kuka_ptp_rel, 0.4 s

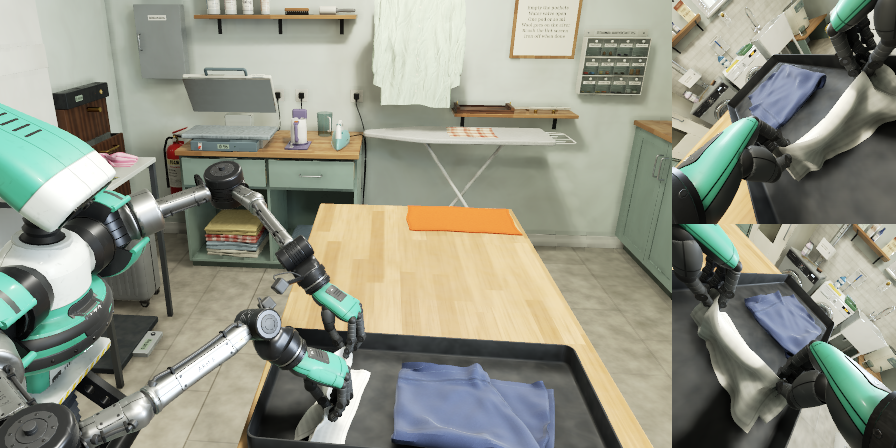R joints 87 43 -74 99 58 -67 41, 603 -101 223, 5 3 -100, 96 29 6, 0, tips 15 44 122, 22 54 126, 4 52 125, -13 47 122, -28 49 109. L joints 117 39 -112 97 72 -47 52, 610 86 214, 5 -4 -100, -95 30 -6, 0, tips 17 -48 121, 25 -58 126, 4 -56 125, -13 -50 122, -27 -52 109. Torso joints 219. Base. Camera 703 -895 879, -10 93 -37, 99 11 0

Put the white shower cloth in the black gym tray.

R: PTP_REL {A1 2.01, A2 -4.37, A3 -1.43, A4 -9.38, A5 6.27, A6 -0.92, A7 -5.09}
L: PTP_REL {A1 -2.51, A2 -4.12, A3 1.84, A4 -9.50, A5 10.28, A6 -2.35, A7 -9.71}
